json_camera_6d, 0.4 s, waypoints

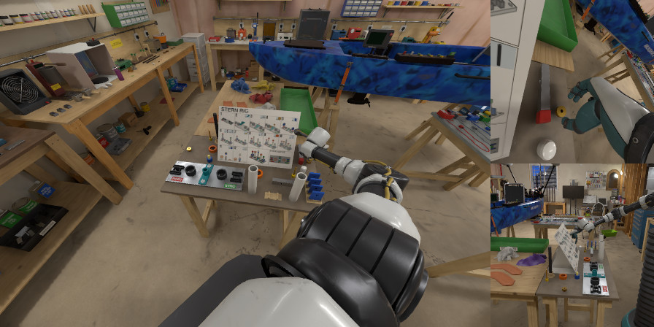R 365 -43 897, 0 68 73, 63 -57 53, 42, tips 15 18 124, 24 75 125, 6 76 125, -10 40 67, -22 39 60. Base. Head -41 47. Camera 1546, 0 -68 -73
{"arm": {"position": [0.365, -0.043, 0.897], "rotation": [-0.777, -0.457, 0.432, 0.629, -0.570, 0.529], "gripper": 0.042, "thumb": [0.015, 0.018, 0.124], "index": [0.024, 0.075, 0.125], "middle": [0.006, 0.076, 0.125], "ring": [-0.010, 0.040, 0.067], "little": [-0.022, 0.039, 0.060]}, "base": [0.000, 0.000, 0.000], "head": [-0.720, 0.817]}

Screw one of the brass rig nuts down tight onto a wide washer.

{"arm": {"position": [0.363, -0.016, 0.927], "rotation": [-0.778, -0.461, 0.428, 0.629, -0.567, 0.533], "gripper": 0.042, "thumb": [0.015, 0.019, 0.124], "index": [0.024, 0.076, 0.125], "middle": [0.006, 0.075, 0.126], "ring": [-0.010, 0.040, 0.067], "little": [-0.021, 0.039, 0.060]}, "base": [0.000, 0.000, 0.000], "head": [-0.717, 0.818]}
